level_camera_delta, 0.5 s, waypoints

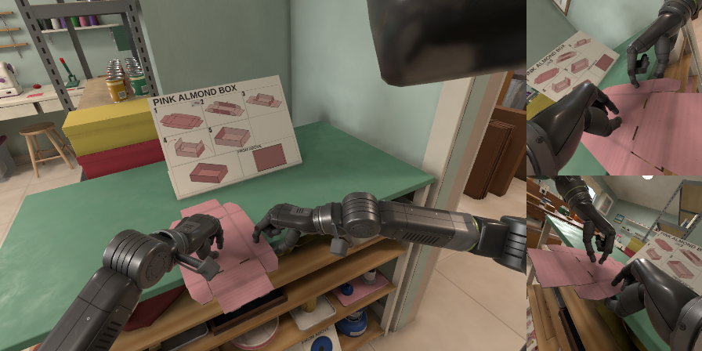R -28 466 461, -56 83 7, -76 -55 35, 16, tips 15 25 124, 15 68 125, 6 44 74, -10 40 66, -21 39 60. L -134 450 437, 12 94 33, -33 35 -88, 0, tips 15 -38 123, 16 -59 126, 6 -43 74, -10 -40 66, -22 -39 60. Camera 1319, -4 52 85, 100 7 0

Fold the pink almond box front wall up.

R485475500500500500501t500500500i500501500m500500500r500500500l500500500 L500510500499500500502t500504502i500500500m500500500r500500500l500500500
